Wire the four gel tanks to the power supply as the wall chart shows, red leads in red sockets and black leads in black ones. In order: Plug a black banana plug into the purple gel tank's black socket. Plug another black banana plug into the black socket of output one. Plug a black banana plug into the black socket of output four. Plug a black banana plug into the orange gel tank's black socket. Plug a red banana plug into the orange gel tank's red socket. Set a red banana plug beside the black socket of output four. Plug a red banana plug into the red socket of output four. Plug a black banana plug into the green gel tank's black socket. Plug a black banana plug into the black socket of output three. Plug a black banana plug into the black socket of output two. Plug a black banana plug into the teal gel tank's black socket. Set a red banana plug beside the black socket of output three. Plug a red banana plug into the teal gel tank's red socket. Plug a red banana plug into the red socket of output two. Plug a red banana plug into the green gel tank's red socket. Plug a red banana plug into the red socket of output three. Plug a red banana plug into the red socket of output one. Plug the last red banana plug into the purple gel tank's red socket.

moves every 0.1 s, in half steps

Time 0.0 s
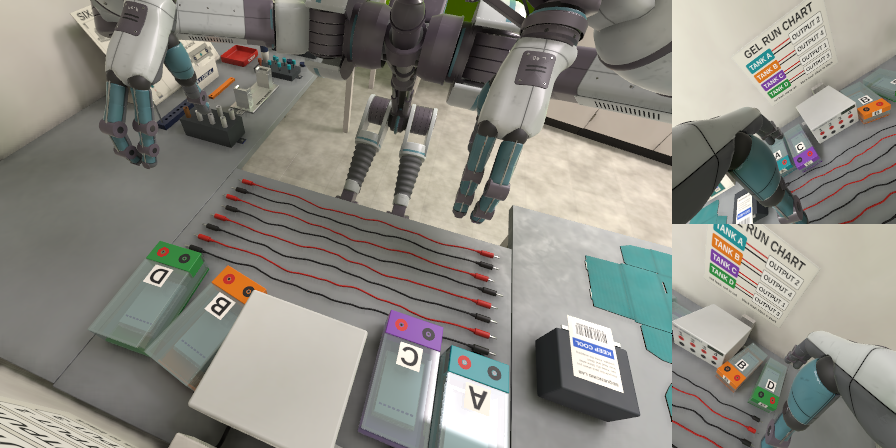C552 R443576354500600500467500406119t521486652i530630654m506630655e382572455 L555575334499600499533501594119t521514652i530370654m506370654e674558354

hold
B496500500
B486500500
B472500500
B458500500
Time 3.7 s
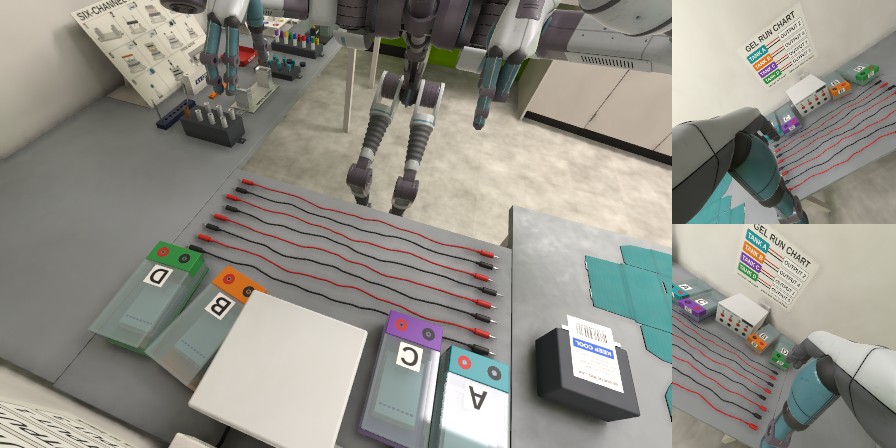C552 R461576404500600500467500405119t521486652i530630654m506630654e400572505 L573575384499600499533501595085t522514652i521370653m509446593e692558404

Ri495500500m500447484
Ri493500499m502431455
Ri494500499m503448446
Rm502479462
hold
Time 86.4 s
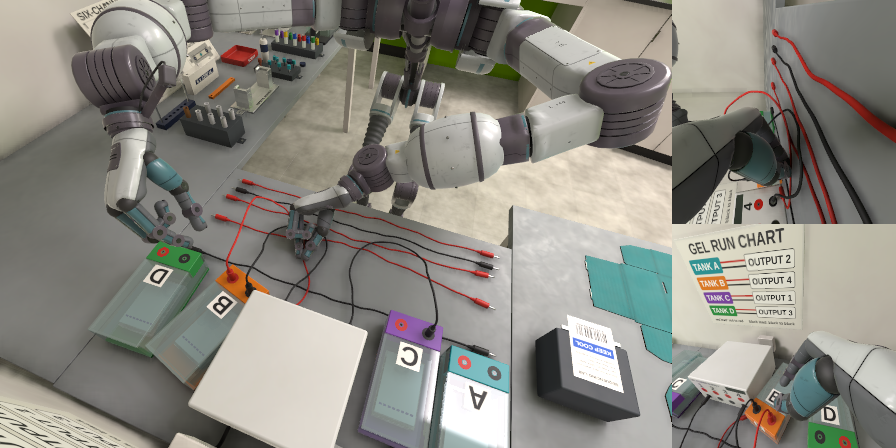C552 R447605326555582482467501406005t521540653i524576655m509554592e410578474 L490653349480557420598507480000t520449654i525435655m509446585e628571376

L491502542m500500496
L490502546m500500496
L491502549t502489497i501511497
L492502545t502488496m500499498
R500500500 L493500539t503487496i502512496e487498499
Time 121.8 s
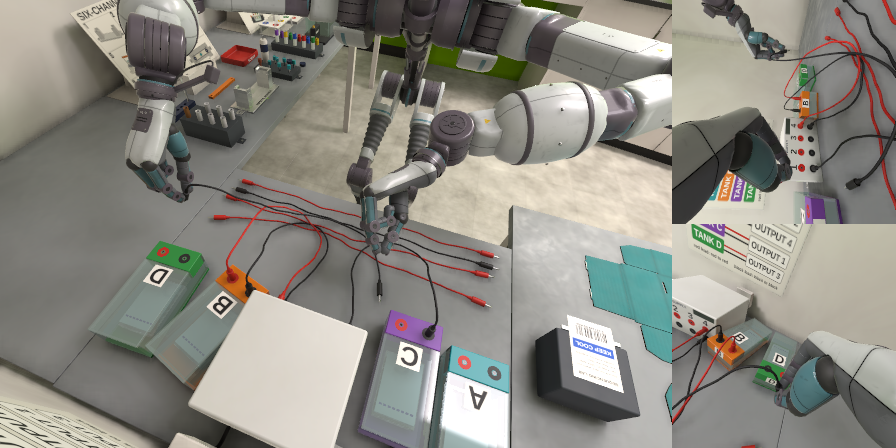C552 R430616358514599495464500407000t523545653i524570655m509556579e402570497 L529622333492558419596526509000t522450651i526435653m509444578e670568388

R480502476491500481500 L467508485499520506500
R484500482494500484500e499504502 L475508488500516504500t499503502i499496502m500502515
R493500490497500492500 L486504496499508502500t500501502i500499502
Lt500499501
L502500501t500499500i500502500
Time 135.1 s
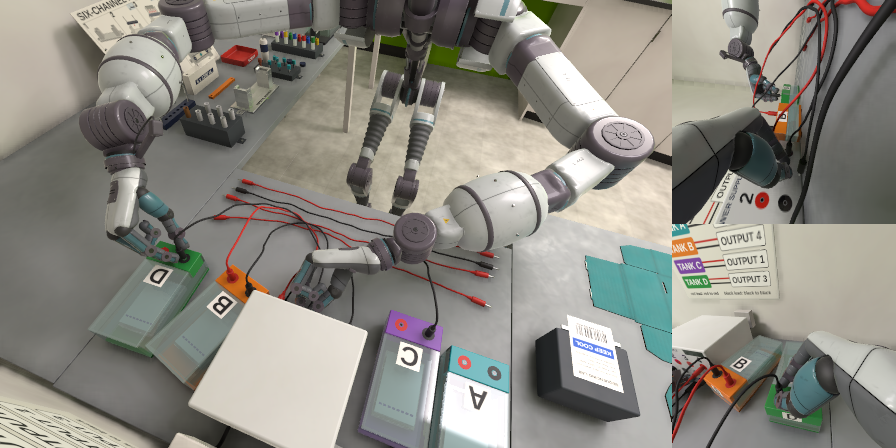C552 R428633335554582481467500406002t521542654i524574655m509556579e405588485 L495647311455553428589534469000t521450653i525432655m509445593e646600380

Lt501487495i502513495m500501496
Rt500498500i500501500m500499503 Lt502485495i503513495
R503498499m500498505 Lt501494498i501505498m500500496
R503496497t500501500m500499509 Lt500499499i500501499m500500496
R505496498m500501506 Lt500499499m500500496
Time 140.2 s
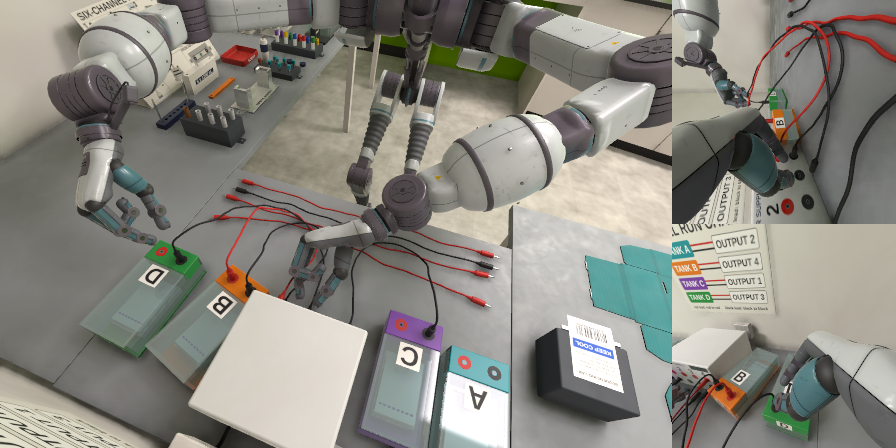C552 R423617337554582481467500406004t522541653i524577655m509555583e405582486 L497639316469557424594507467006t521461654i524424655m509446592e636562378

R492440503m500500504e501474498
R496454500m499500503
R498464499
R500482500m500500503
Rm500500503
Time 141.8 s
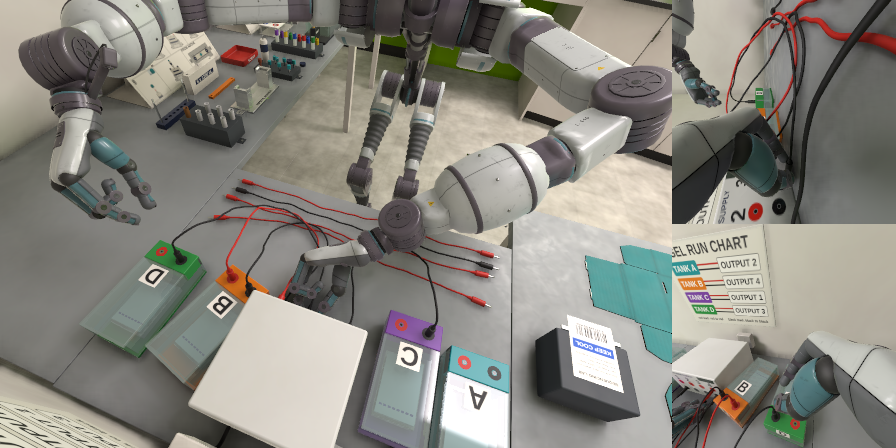C552 R422605337554582481467500406006t522540653i524577655m509555593e405577486 L496652313467557425593507465005t521461654i524424655m509446592e635574376

hold
L500504500t502500500
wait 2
L500502500t503500500
hold
Li500499500
Lt503500500
Lt504500500
hold
Lt502498500i500503500
Lt502495500i501506500
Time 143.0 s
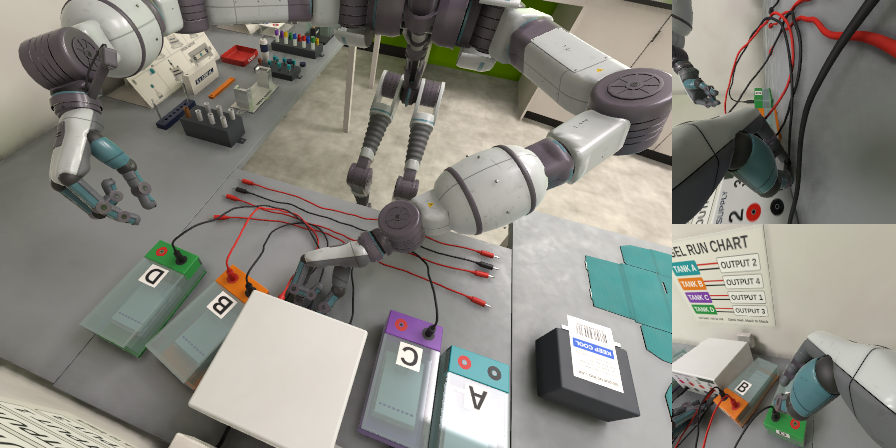C552 R422605337554582481467500406006t522540653i524577655m509555593e405577486 L496653313467557424593507465005t520460653i524424655m508446593e635575376

Lt501495500i501506500
Lt501495500i501507500
L500502500t501500500i501505499
Lt501492498i501511497m501500498
Lt502484495i503518494m501501496
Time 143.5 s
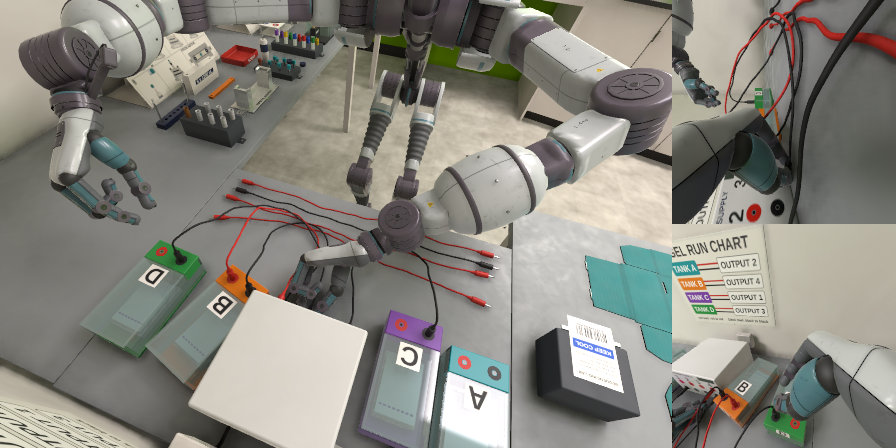C552 R422605337554582481467500406006t522540653i524577655m509555593e405577486 L496653314467557425593507465000t521457653i524429656m508446592e635575376

Lt503479493i504522492
Lm500500496
Lm500500496
Lm500500496
Lm500500496
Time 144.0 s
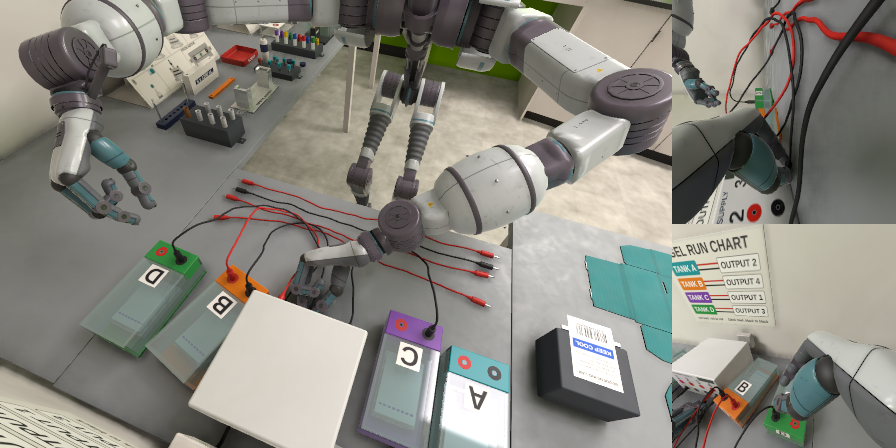C552 R422605337554582481467500406006t522540653i524577655m509555593e405577486 L496653313467557425593507465000t521456653i525430656m509446586e635575376

hold
L502502501m500500496
L504498506
L505494513m500500497
L508486517t502483495i502518493m500499497
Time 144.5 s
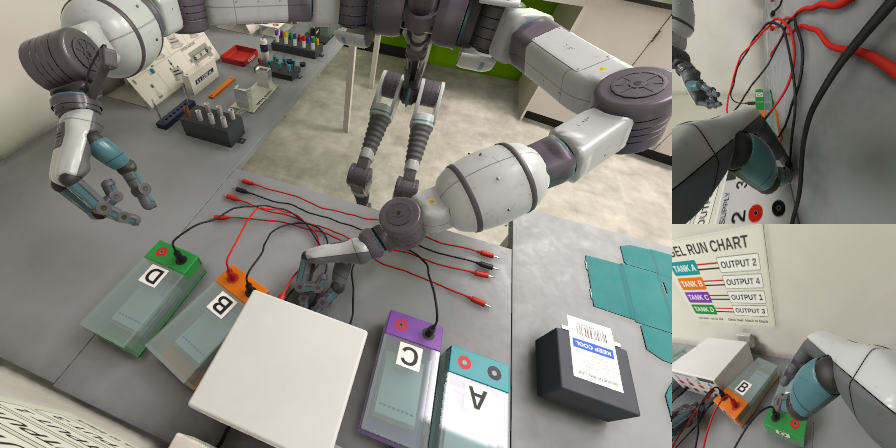C552 R422605337554582481467500406006t522540653i524577655m509555593e405578486 L497652315468557425593507465000t520456653i525430656m509446580e636574377

L508482517t502489497i501512496
L504488511t502490498i502510497m500498498
L500496504
hold
Lt502489497i501512496
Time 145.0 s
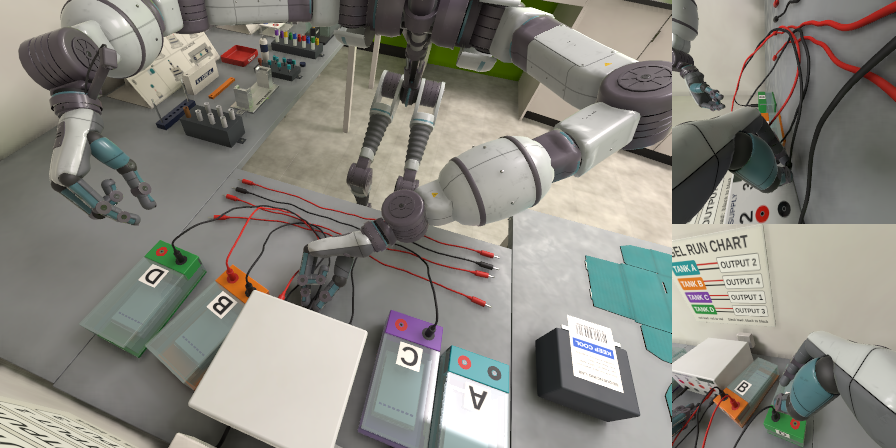C552 R422605337554582481467500406006t522540653i524577655m509555593e405577486 L497650317467557425593507465000t520456654i525430656m509444578e638572377

L500498500
L499488502502500505500
L498476504504500511500
L503472503506498516500
L509470504508498521500
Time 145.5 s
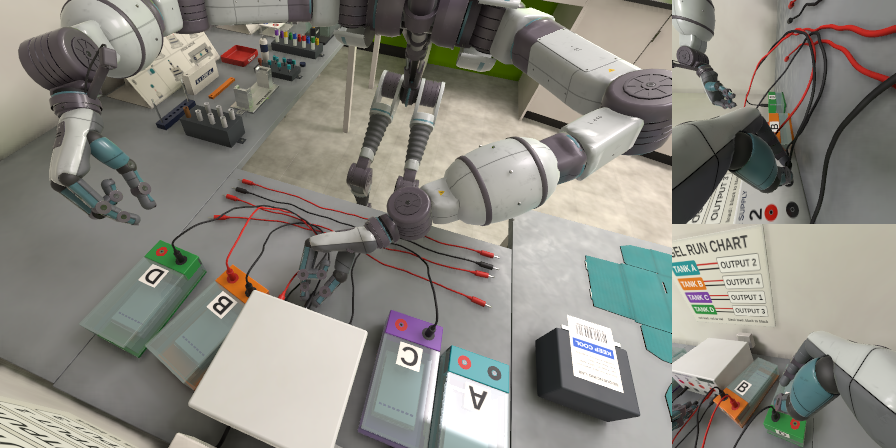C552 R421605337554582481467500406006t522540653i524577655m509555593e405577486 L497645318463557426593516466000t520456654i524430656m509444578e642575378

L514472504509498524500t502488497i502513496
L516474503507498523500t502486496i502515495m500500501
L513482501507498519500t503484495i503516494
L509490495504498515500t503482494i503518493
L503496497502500510500t503480494i503519493
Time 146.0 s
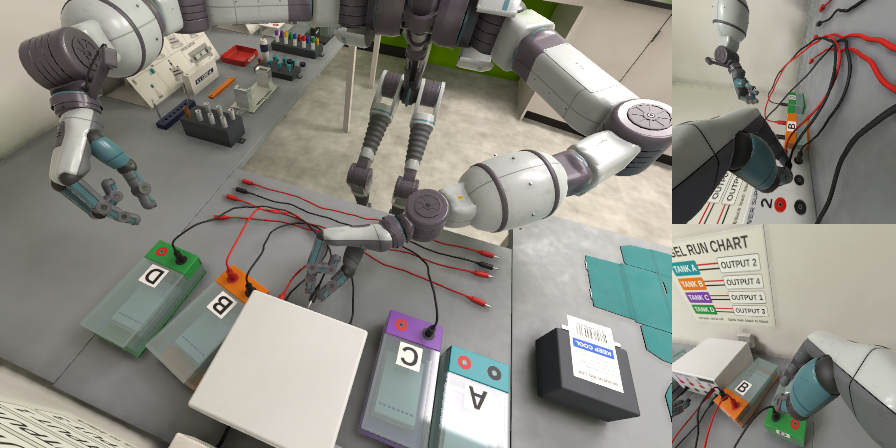C552 R422605337554582481467500406006t522540653i524577655m509555593e405577486 L500639319455554429589534470000t520456654i524431655m509444579e653591380

Lt504479493i504521492
hold
hold
hold
L494516495
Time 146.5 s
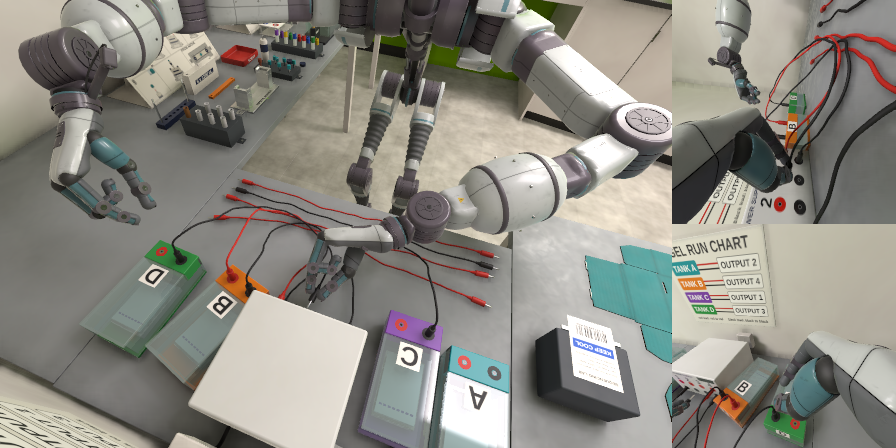C552 R422605337554582481467500406006t522540653i524577655m509555593e405577486 L500640318454554429589535469000t520455654i526431656m509444579e654593381

L489530490497498501500
L486534487
L485526484
L488516488t504482494i501519493
L493510492t503488497i500513496m500500499
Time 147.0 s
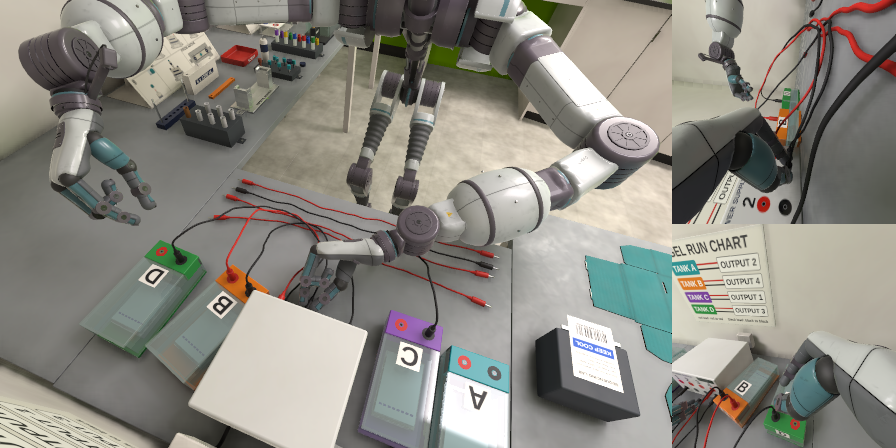C552 R422605337554582481467500406006t522540653i524577655m509555593e405577486 L497647315455553428589535470000t520455654i524430656m509444579e649601381

Lt504490497i501511496
hold
hold
Li501511497
hold
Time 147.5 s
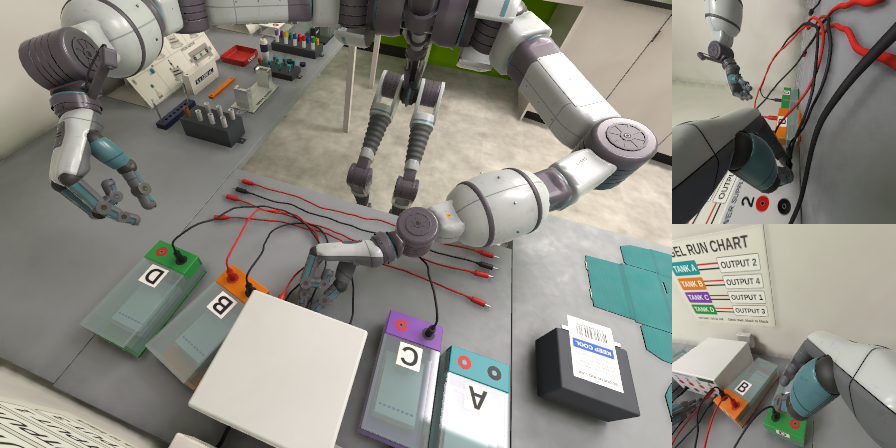C552 R422605337554582481467500406006t522540653i524577655m509555593e405577486 L497647315455553428589535470000t521456654i524430656m509444578e649601381

L497500497
L496500494498498499500
L496500494
L498500495
L498500495
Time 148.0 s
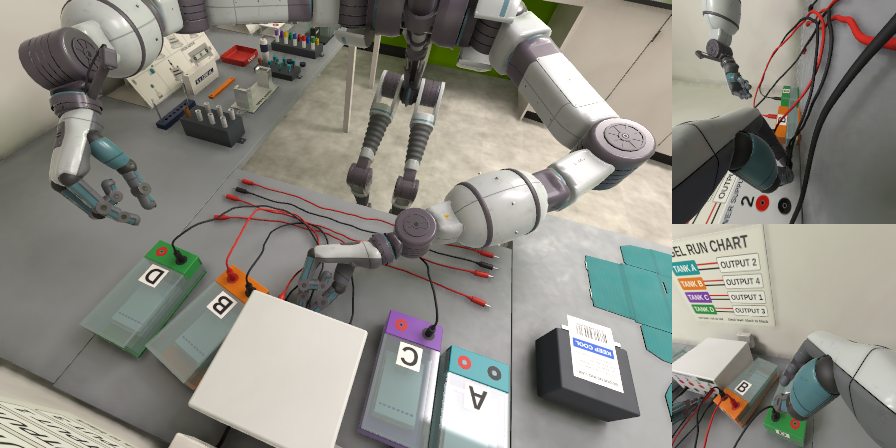C552 R422605337554582481467500406006t522540653i524577655m509555593e405577486 L496647313456553427589534470000t522456654i524430656m509444578e648601380

L498500495t501488497i502512496
Lt501486496i503514495m500500501
L499500493t501484495i503516494
Lt501482494i503517494
L499502493t501480493i503519493
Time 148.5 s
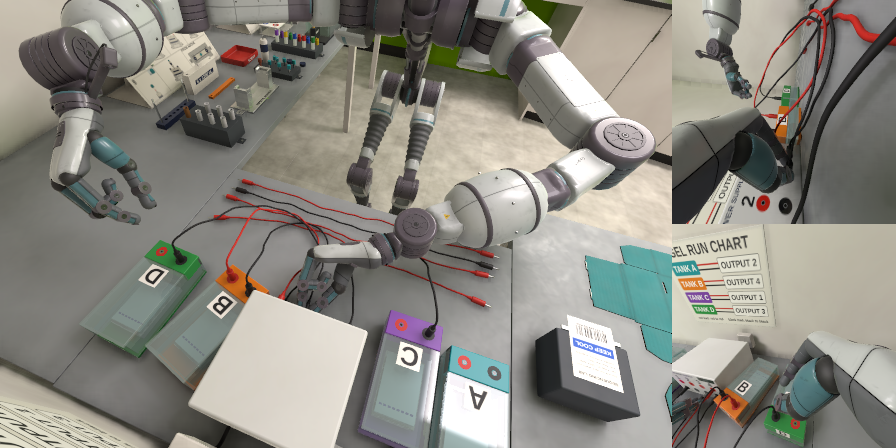C552 R422605337554582481467500406006t522540653i524577655m509555593e405577486 L496647313456553428589534470000t522456654i525431656m509444579e648601380

Lt501479493i503521492
L499502493
hold
hold
L501502498
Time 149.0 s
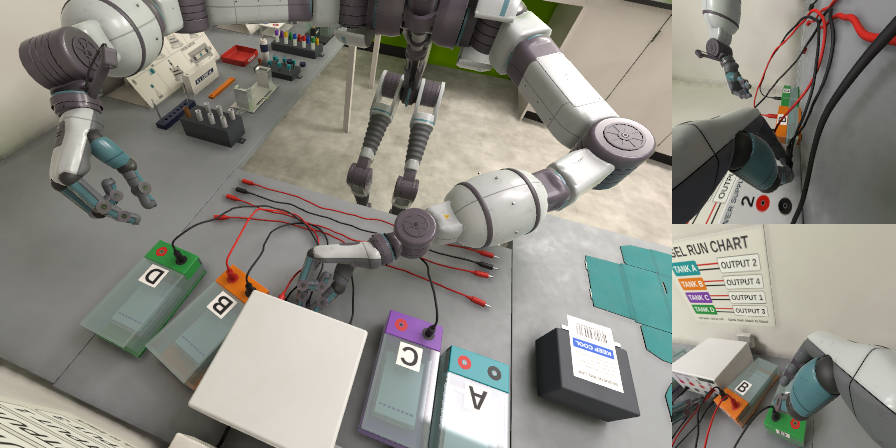C552 R422605337554582481467500406006t522540653i524577655m509555593e405577486 L496647313456553428589534470000t522455653i525431656m509444579e647601380

L503502503
L503502508t502482494i503519493
L504500511t502488497i501513496m500500499
L503498508t503490497i501511496
hold
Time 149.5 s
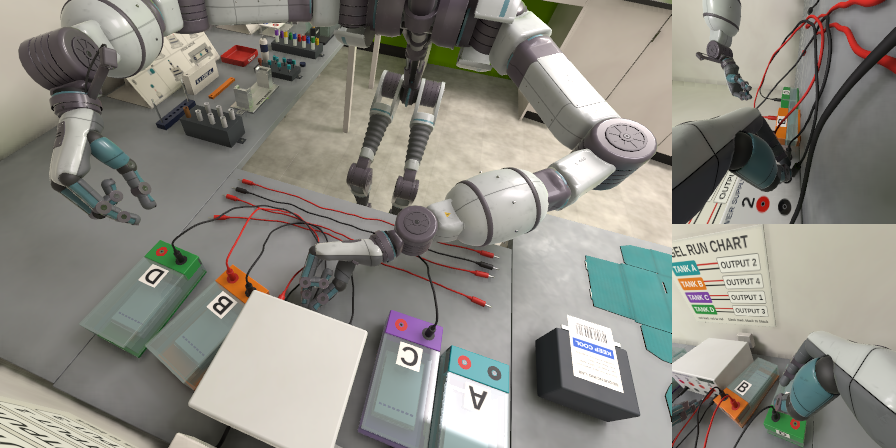C552 R422605337554582481467500406006t522540653i524577655m509555593e405577486 L497647315456552427589534470000t520451652i525436654m509444578e649602381

L500500500t502493498i501507498
Lt502491497i502509497
Lt502489497i502511496m500500501
Lt502487496i502513495
Lt502485495i502514494
L499496502499500497500
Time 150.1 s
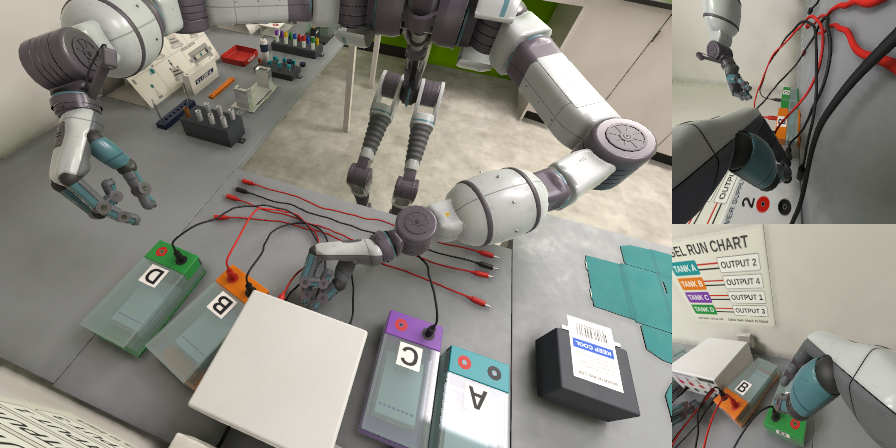C552 R422605337554582481467500406006t522540653i524577655m509555593e405577486 L497647315456553427589534470000t520451652i525437654m509444579e649601381

L500488504496502485500t502493497i501506497m500501504
L498480508493502472500t501505500i499493500m500502509e471382482
L500472509491502467500t501511501i499486501m500500508e458360485
L502476510492502465500m500501509e455360492
L505482503494500475500i499492501m500500506
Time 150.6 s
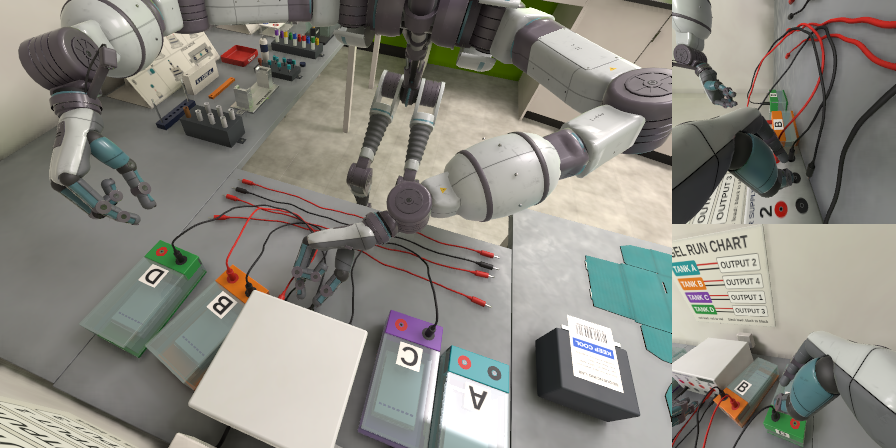C552 R421605337554582481467500406006t522540653i524577655m509555593e405577486 L497641317468556424594509467005t521460653i524424655m509446590e642575378

hold
hold
hold
L498514495t500499500i500501500
L497530492500502500500
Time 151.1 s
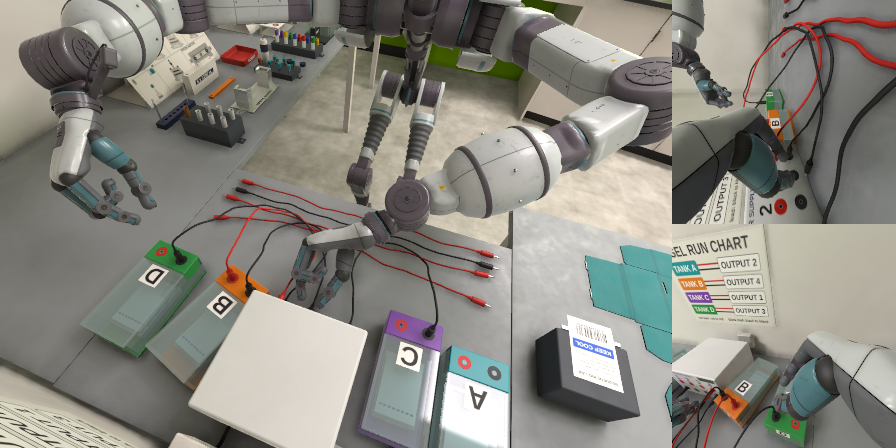C552 R422605337554582481467500406006t522540653i524577655m509555593e405578486 L497643316469557424594507467006t521461653i524423655m509445592e640570377

L499540488
L501538487502502501500
L501532494
L501526498
L499518502
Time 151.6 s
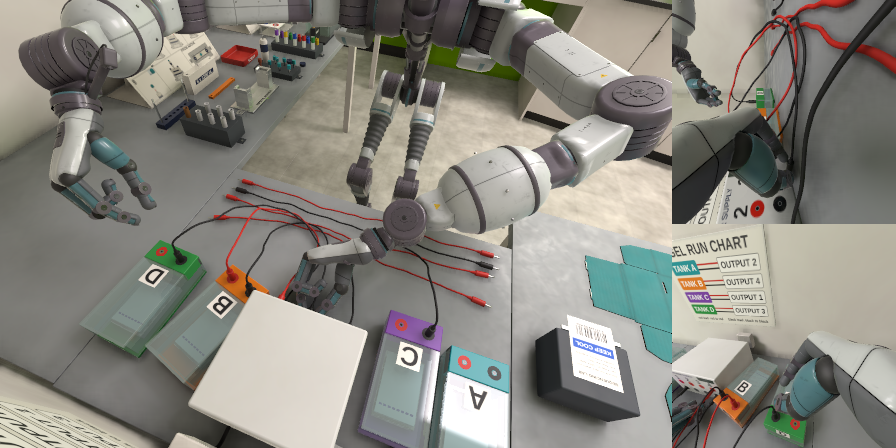C552 R422605337554582481467500406006t522540653i524577655m509555593e405578486 L497652314468557425594507466005t521460653i524423655m509445593e639578377

L500514500
L500508500
hold
Lt502500500
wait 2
L500502500t503501501
L500500500
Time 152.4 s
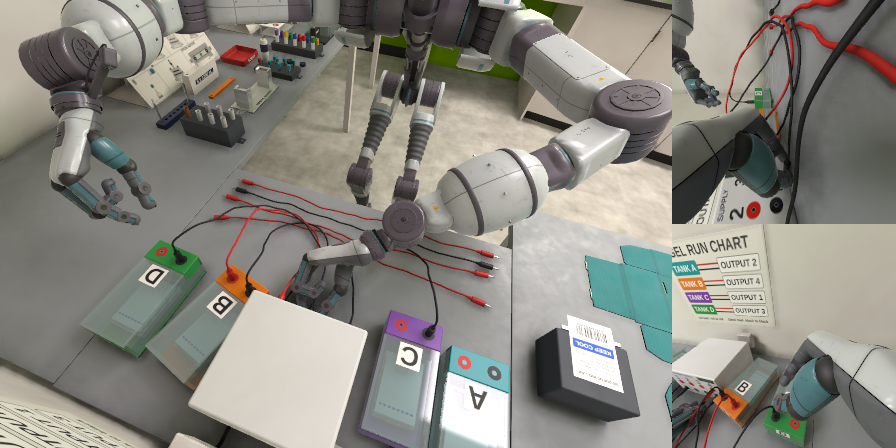C552 R422605337554582481467500406006t522540653i524577655m509555593e405578486 L497653314468557424594507466005t520460653i524423655m509445593e639580377

hold
hold
hold
Lt501496500i500504500
Lt501494500i501505500
Lt501494500i501506500
